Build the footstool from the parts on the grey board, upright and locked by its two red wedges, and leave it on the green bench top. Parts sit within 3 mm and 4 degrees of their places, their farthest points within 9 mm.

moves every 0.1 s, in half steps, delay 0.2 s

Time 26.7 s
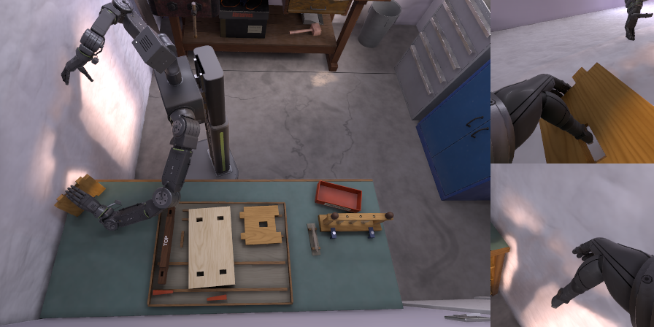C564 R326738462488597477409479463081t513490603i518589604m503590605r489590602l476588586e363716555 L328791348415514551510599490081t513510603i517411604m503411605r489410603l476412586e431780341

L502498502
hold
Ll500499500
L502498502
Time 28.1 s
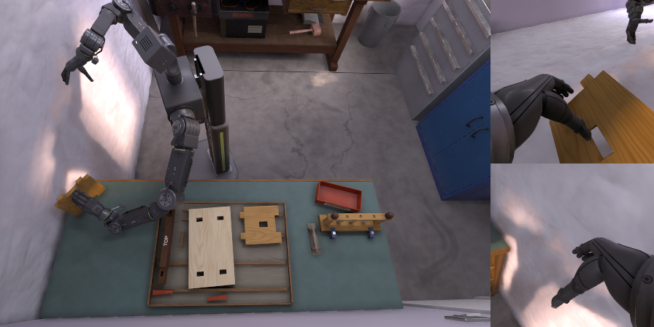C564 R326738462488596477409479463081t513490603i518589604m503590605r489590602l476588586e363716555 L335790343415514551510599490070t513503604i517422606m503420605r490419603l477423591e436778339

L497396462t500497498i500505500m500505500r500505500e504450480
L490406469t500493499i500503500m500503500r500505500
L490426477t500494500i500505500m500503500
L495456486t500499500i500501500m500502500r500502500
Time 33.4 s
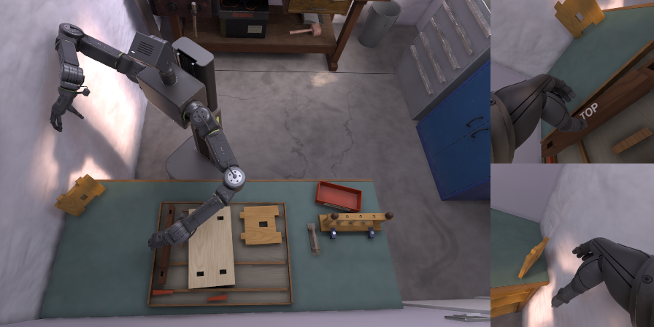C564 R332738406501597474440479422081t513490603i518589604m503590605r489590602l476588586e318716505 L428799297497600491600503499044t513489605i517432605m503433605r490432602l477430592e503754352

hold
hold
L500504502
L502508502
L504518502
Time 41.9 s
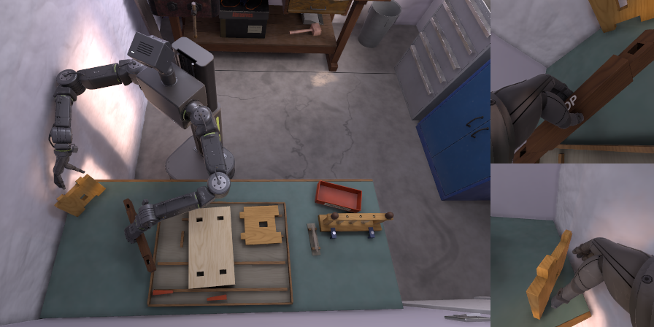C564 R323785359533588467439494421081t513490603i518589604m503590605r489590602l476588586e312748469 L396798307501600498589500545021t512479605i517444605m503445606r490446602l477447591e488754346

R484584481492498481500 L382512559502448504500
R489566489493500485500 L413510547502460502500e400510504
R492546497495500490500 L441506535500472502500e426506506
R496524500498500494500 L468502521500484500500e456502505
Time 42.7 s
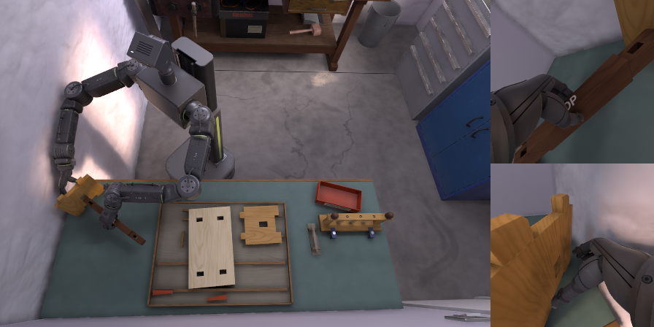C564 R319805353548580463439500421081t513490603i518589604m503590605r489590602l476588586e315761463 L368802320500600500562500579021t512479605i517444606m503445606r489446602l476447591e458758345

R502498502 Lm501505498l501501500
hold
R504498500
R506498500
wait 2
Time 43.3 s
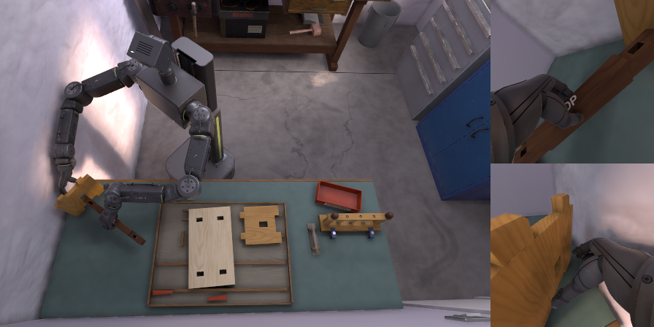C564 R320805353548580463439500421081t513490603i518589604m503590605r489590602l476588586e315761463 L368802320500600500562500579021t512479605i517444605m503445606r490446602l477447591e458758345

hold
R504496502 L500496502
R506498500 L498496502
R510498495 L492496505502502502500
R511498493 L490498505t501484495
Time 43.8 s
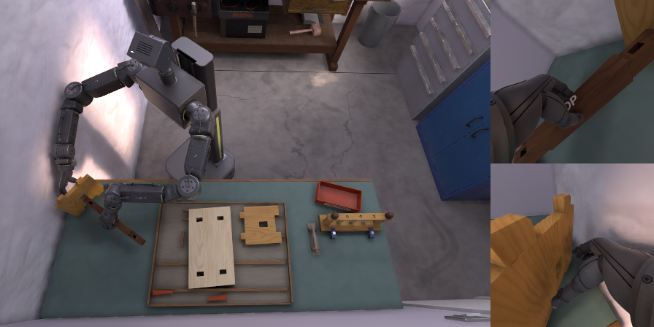C564 R320805353548580463439500421081t513490603i518589604m503590605r489590602l476588586e315761463 L368802320500600500562500579021t512479605i517444605m503445606r490446602l477447591e458758345

R511498493 L489498507502502500500
R510498495 L489498509
R508498497 L487496511
R506498500 L487496511
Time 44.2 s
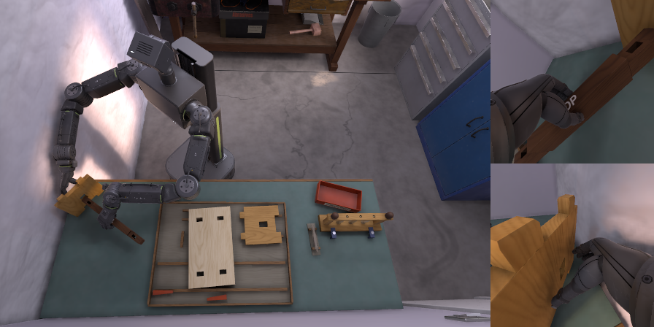C564 R322805351548580463439500421081t513490603i518589604m503590605r489590602l476588586e315762462 L366802321500600501562499578021t513478604i517444606m503445606r490446602l477447591e457758345

L487496511
L487496511
L491496511
L491496511
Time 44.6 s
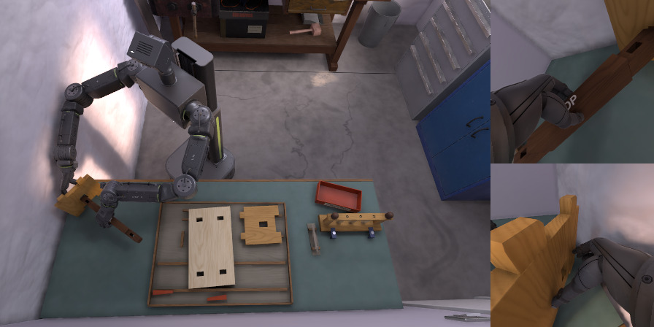C564 R322805351548580463439500421081t512490603i518589604m503590605r489590602l476588586e316762461 L363802322500600501563499578021t513478604i517444606m504445606r490446602l477447591e454758346

hold
Rt502500500
Ri502499500
Rt503500500i503499500 L498496504
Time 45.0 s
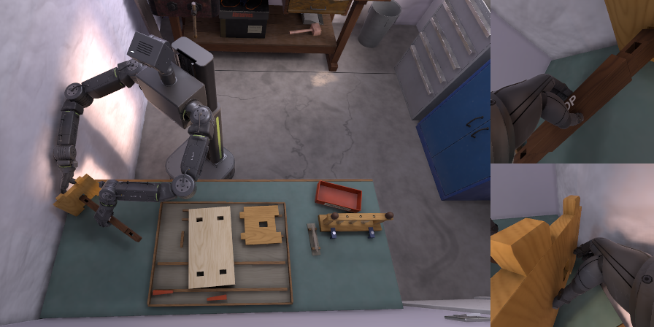C564 R322805351548580463439500421081t511490603i516590604m503590605r489590602l476588586e316762461 L362802323501600501562499578021t512479604i517444606m503445606r489446602l477447591e453758346

Ri503499501 L498496504500502502500
Rt504500500
Ri504498501
hold
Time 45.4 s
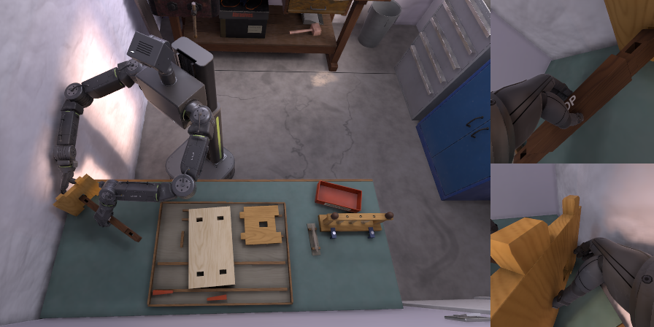C564 R322805351548580463439500421081t511490603i516590603m503590605r489590602l476588586e316762461 L362802323500600501562499578021t512479604i517444606m503445606r489446602l477447591e453758346

Rt504499500i504497501
Rt504500500
hold
R506498502 L502496504
R504498502t505501500i504497501 L506496502
R502498504 L512496495
R498498506t505501500i503497501 L517494491
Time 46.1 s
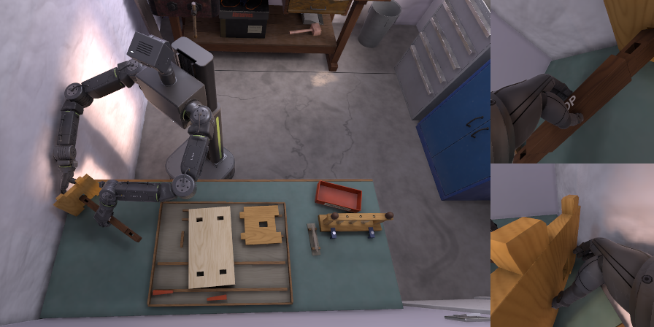C564 R321805351548580463439500421081t512489603i517590604m503590605r489590602l476588586e316762461 L362802323500600501563499578021t512479604i517444606m503445605r490446602l477447591e453758346

Rt503502500i501496501 L521494488
R498498504t499500501i498500500 L519496490e512490495
Rt498499501i497502500e500494496 L514496495e506494498
R500498502t496499500 Le500494498
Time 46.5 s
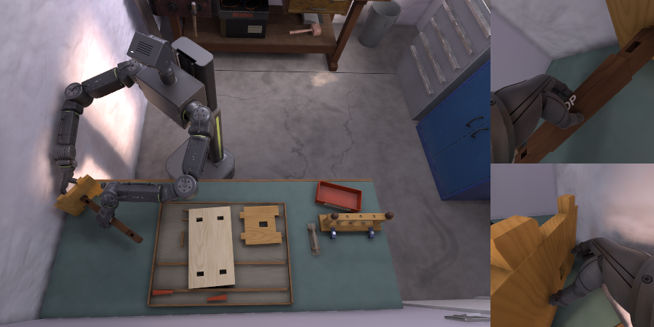C564 R321805352548580463439500421081t517490603i521587605m503590605r489590602l476588586e315762462 L364802321500600501563499578021t513479604i517444606m504445606r490446602l477447591e456758345

Rt497500500i499501500
hold
hold
hold
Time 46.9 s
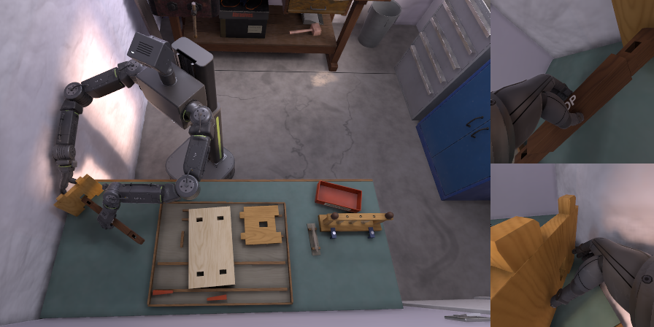C564 R321805352548580463439500421081t513490603i518589604m503590605r489590602l476588586e315761462 L366802320500600501563499578021t513479604i517444606m504445606r490446602l477447591e457757345

L500496502
R504498502500502502500 L498496502500502500500
R506498500 L494498500498504498500
L492498501498506498500
R504498500500502500500 L492498503498506498500
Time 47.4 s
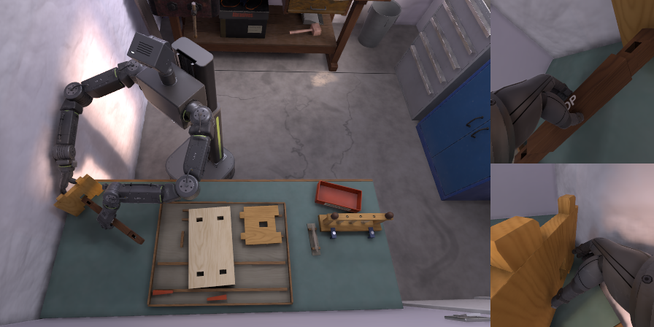C564 R321805352548580463439500421081t513489603i518589604m503590605r489590602l476588586e315761462 L366802320500600501563499578021t513479604i517444606m504445606r490446602l477447591e457757345

L494496504498504500500
L494496506t502484496i501509497m499505498r500501500
L494496506
L493496509
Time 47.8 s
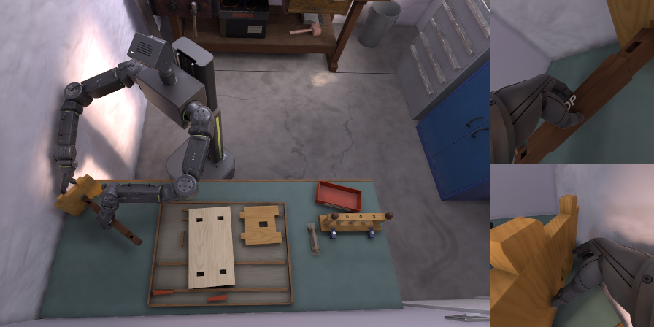C564 R321805351547580463438500422081t513490603i518589604m503590605r489590602l476588586e315761461 L364802320501600500566499576021t513479604i517444606m504445606r490446602l477447591e455757345

L491496509
L489496511
L489496511
L491496511
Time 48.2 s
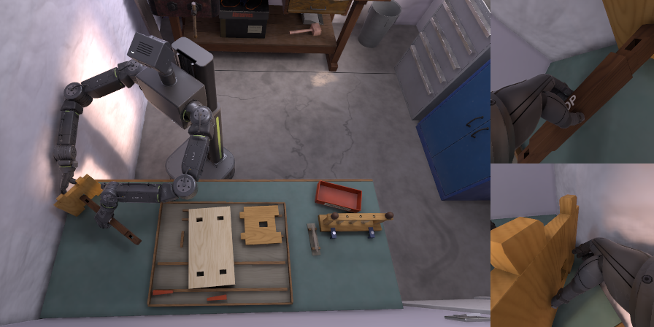C564 R321805351547580463438500422081t513490603i518589604m503590605r489590602l476588586e315761461 L363802321501600500566500575021t514479605i518444605m502445605r490446602l477447591e454758345

L493496511
Rt502500500 L495496508
Ri501501500
Rt504500500
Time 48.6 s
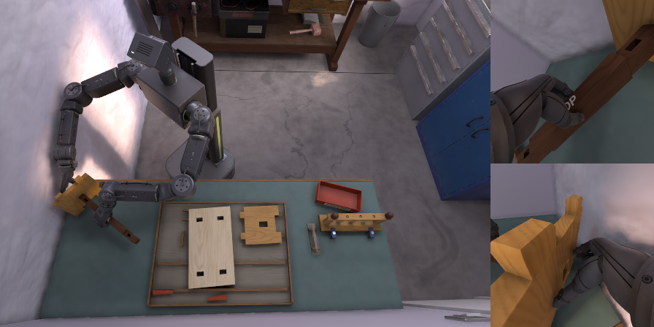C564 R321805352547580463438500422081t511489603i517589604m503590605r489590602l476588586e315761462 L361802322501600500566500575021t513479605i518444605m502445605r489446602l477447591e453758346

hold
hold
Rt505501501
Rt505501501i502501500
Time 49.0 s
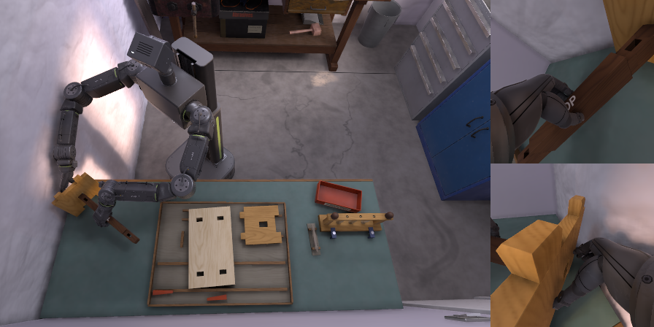C564 R321805352547580463438500422081t510489603i517589604m503590605r489590602l476588586e315761462 L361802323501600500566500575021t513479605i518444605m502445605r489446602l477447591e452758346

R504498502t506501501 L502496502
R502498502 L506496498t500484495m501504498
R500498504i502500500 L513496493
R496498506i502500500 L519496490
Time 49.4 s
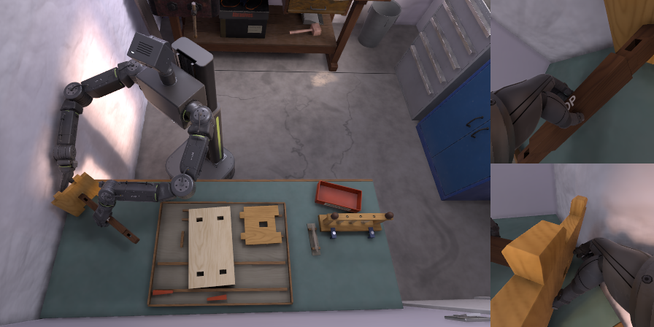C564 R321805352547580463438500422081t511489603i517589604m503590605r489590602l476588586e315761462 L361802323501600500566500575021t513479605i518444605m502445605r489446602l477447591e452758346

Ri501500500 L521496490
Rt498500500i499500500 L519496490
R500498504t497500500 L513496493
hold
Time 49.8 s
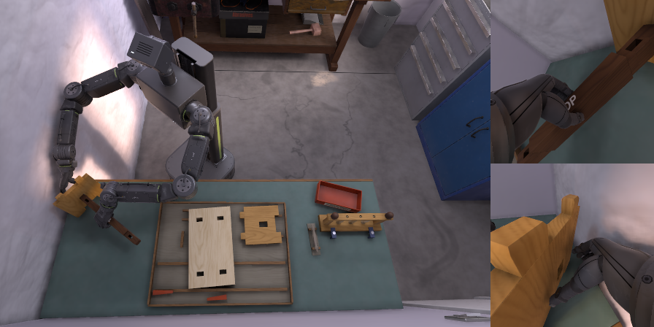C564 R320805352547580463438500422081t516490604i519589604m503590605r489590602l476588586e315761462 L363802321501600500566500575021t513479604i518444605m503445605r489446602l477447591e455758345

Rt498500500
L502496502
hold
hold
hold
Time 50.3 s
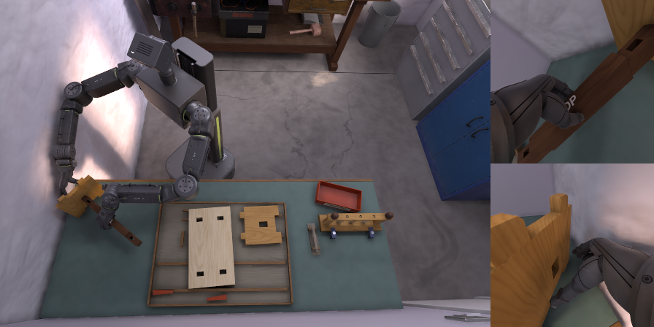C564 R320805352547580463438500422081t513490603i518589604m503590605r489590602l476588586e315761462 L365802320501600500566500575021t513479604i518444605m503445605r489446602l477447591e456758345

R504498500 L504496502500500498500
R506498500498500498500 L506496500
R510498497498500496500 L510496497498500496500
R512498495496500494500 L512496495498500496500
R515500493493500492500 L510496497498498496500
R515500493493500492500 Li499509498r501502499
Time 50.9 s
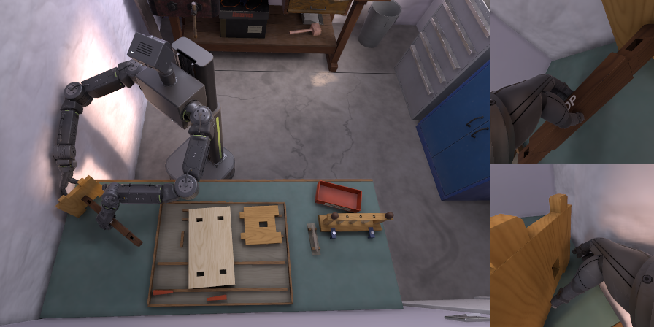C564 R321805352548579462438500422081t513490603i518589604m503590605r489590602l476588586e315761462 L365802320502600500566499575021t513479604i518444605m503445605r489446602l477447591e456758345

R514498495 L500496504
R510498497496500496500 L496496506500500498500
L493496509
L491496509
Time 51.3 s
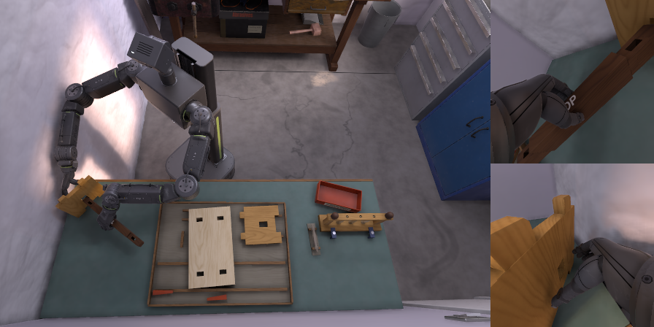C564 R323805350551576460438500422081t513490603i518589604m503590605r489590602l476588586e316763462 L366802319503600499565499576021t513479604i518444605m503445605r490446602l477447591e456757345

L489496511
L489496513
L491496511
L491496511
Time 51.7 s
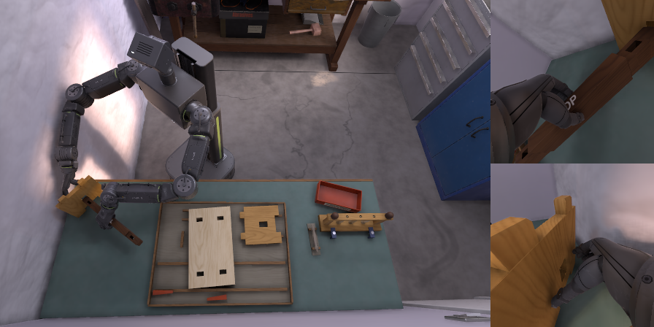C564 R323805350552575459438500422081t513490603i518589604m503590605r489590602l476588586e316763462 L365802320504600499565498576021t513479604i518444606m503445605r490446602l477447591e454757345

R504498502
Rt502500500
Lr500501500
Rt503500500
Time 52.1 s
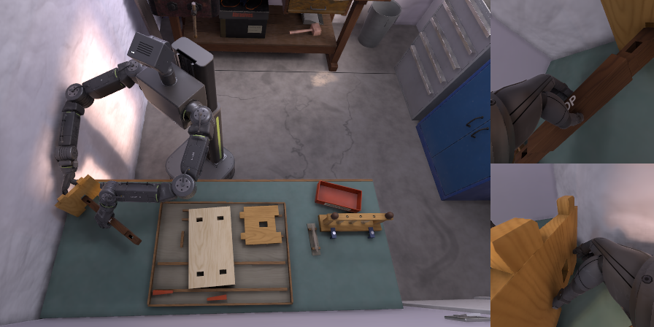C564 R323805350551575459438500422081t511489603i517589604m503590605r489590602l476588586e316763462 L364802321504600499565498576021t512479604i518444606m503445605r490446602l477447591e453757346

Rt504500500
hold
Rt505501501i502500500
hold
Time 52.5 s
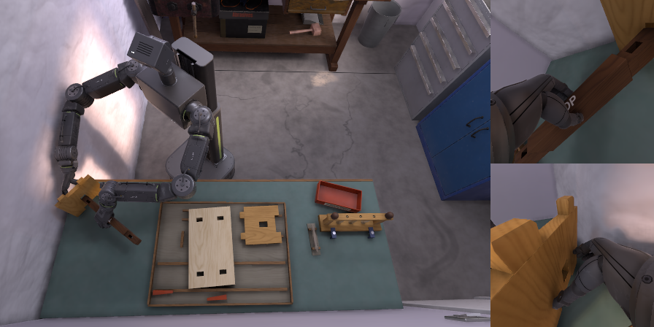C564 R323805350551575459438500422081t511489603i517589604m503590605r489590602l476588586e316763462 L363802321504600499565498576021t512479604i518444606m503445605r490446602l477447591e453757346

hold
L502496504
R500498504 L506496500t502484496l501500500
R498498504t504501501 L512496495
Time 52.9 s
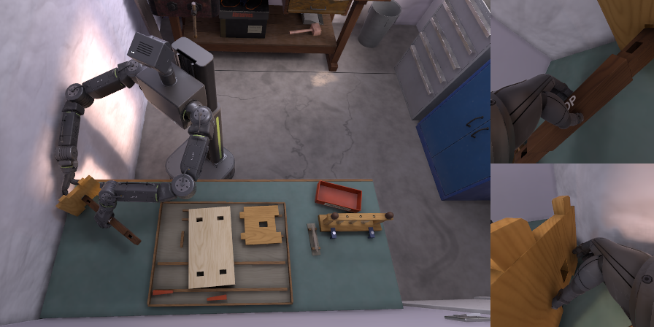C564 R323805350551575459438500422081t512489603i518589604m503590605r489590602l476588586e316763462 L363802321504600499565498576021t512479604i518444606m503445605r490446602l477447591e453757346

R496498506 L517496491
R496498506t501500500i499500500 L521496488
Rt498499500 L519496490l499500500
Rt497499500 L514496495
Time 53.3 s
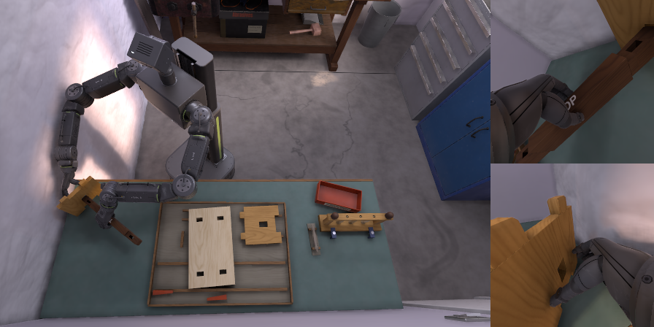C564 R323805350552575459438500422081t516490604i519589604m503590605r489590602l476588586e316763462 L365802320504600499565498576021t513479605i518444606m503445605r490446602l478447591e454758345

hold
hold
hold
hold
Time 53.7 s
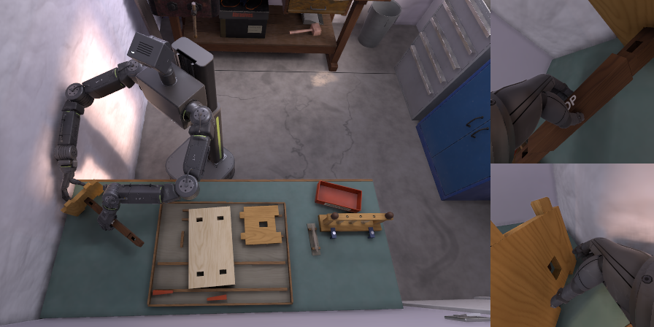C564 R322805351552575459438500422081t513489603i518589604m503590605r489590602l476588586e315763462 L367802319504600499565498576021t513479605i518444606m503445605r490446602l477447591e457758345

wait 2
R502500502498500498500 L504496500
R504500500498500496500 L508498495500500502500
R508500497495500492500 L511498491500500504500
R514498495493500490500 L515498491500502504500
R516500495491500489500 L511496493500502504500
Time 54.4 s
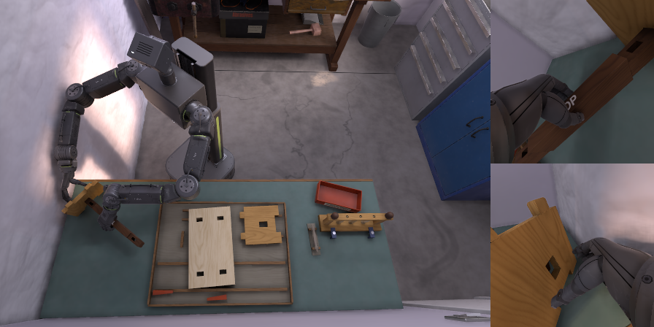C564 R322805351553574458438500422081t513489603i518589604m503590605r489590602l476588586e316763463 L368802318504600499565498576021t513479605i518444606m503445605r490446602l477447591e457758345

R516500495489500489500 L506496500
R516502495489500489500 L496496504e494496500
R516500495491500489500 L491496511e488496501
R512500495493500490500 L487496513e484494501
